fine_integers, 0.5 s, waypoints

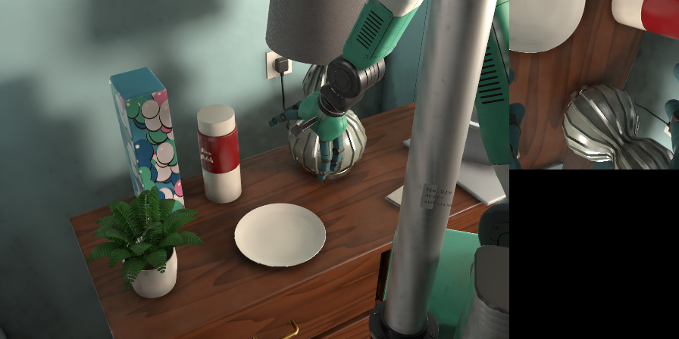R 363 389 217, 31 42 -86, 37 78 51, 126, tips 18 -74 147, 18 74 147, -18 74 147, -18 -74 147. Camera -549 175 854, 76 27 -60, 30 -95 -4
36270,38861,21742,6620,27600,7296,12610,1842,-7386,14666,1842,7368,14672,-1842,7370,14671,-1842,-7373,14670

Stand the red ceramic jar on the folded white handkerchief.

38230,45556,19790,-3598,25378,8048,12610,1842,-7381,14669,1842,7362,14675,-1842,7362,14675,-1842,-7362,14675
